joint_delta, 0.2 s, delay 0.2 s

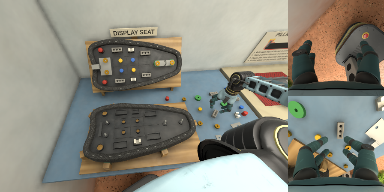R joints 100 110 -122 90 -92 68 -43, 255 -614 874, 0 3 -100, -92 -39 -1, 37, tips 18 -27 131, 19 26 131, -19 26 131, -19 -26 131. L joints -22 28 -41 52 -163 19 -30, 63 318 485, 0 0 -100, 48 -88 0, 112, tips 19 66 131, 19 -66 131, -19 -66 131, -19 66 131. Torso joints 754. Base. Head -29 50. Camera 117 -39 1450, 56 -31 -77, -48 -88 0

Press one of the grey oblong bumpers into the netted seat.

R488457426425541411478499t500500501i500500501m500500500r500500500 L504498498493503496498500 T501 B500500500
